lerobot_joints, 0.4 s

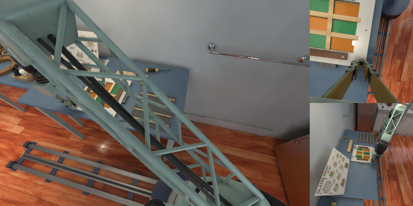R joints -68 54 81 0 45 158, 366 852 903, 0 0 -100, -100 0 0, 17. Torso joints 163. Base. Camera 49 226 1582, 55 14 -82, 24 -97 0
{"j1.pos": -68.5, "j2.pos": 53.7, "j3.pos": 81.0, "j4.pos": -0.1, "j5.pos": 45.2, "j6.pos": 158.5, "grip.pos": 10, "t1.pos": 163.4, "forward.pos": 0.0, "left.pos": 0.0, "turn_left.pos": 0.0}

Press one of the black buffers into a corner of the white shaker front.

{"j1.pos": -68.5, "j2.pos": 53.4, "j3.pos": 81.3, "j4.pos": 0.0, "j5.pos": 45.0, "j6.pos": 158.4, "grip.pos": 10, "t1.pos": 163.4, "forward.pos": 0.0, "left.pos": 0.1, "turn_left.pos": 0.0}
